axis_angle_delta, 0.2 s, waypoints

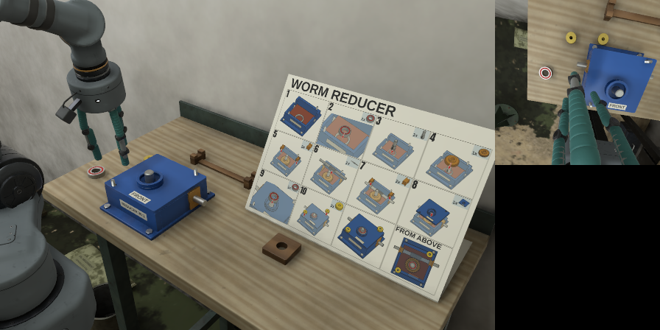R 394 169 110, 15 12 -98, 79 -61 5, 59. Camera -104 -605 629, 65 53 -54, 62 -78 -1

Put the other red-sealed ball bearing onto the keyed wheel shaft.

position: -0.6 6.0 -1.7; rotation: 0.34 -0.69 0.64 9.3
